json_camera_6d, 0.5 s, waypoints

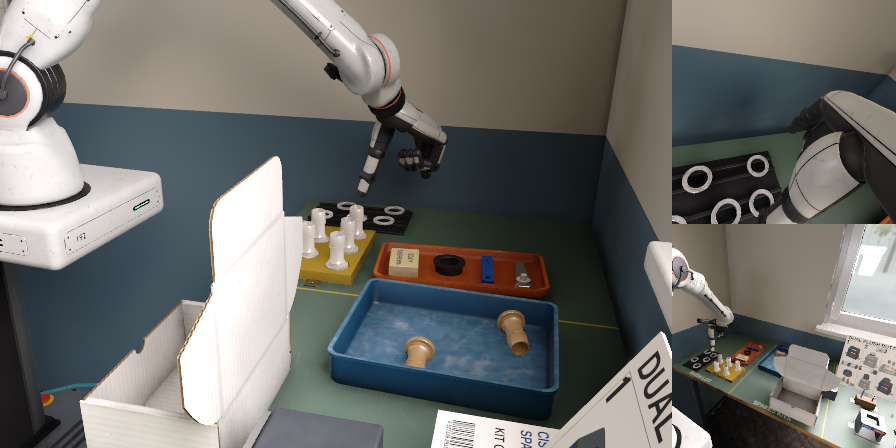R 118 -87 1280, -12 83 54, 80 -24 54, 99, tips 22 -15 175, 21 148 176, 9 61 106, -14 57 93, -30 56 84. Base. Camera 478, 0 -93 -36
{"arm": {"position": [0.118, -0.087, 1.280], "rotation": [-0.583, -0.500, 0.640, 0.804, -0.244, 0.542], "gripper": 0.099, "thumb": [0.022, -0.015, 0.175], "index": [0.021, 0.148, 0.176], "middle": [0.009, 0.061, 0.106], "ring": [-0.014, 0.057, 0.093], "little": [-0.030, 0.056, 0.084]}, "base": [0.000, 0.000, 0.000]}

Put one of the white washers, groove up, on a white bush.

{"arm": {"position": [0.118, -0.087, 1.280], "rotation": [-0.583, -0.500, 0.640, 0.804, -0.244, 0.542], "gripper": 0.068, "thumb": [0.022, 0.004, 0.177], "index": [0.022, 0.121, 0.178], "middle": [0.009, 0.062, 0.105], "ring": [-0.014, 0.058, 0.093], "little": [-0.030, 0.056, 0.084]}, "base": [0.000, 0.000, 0.000]}
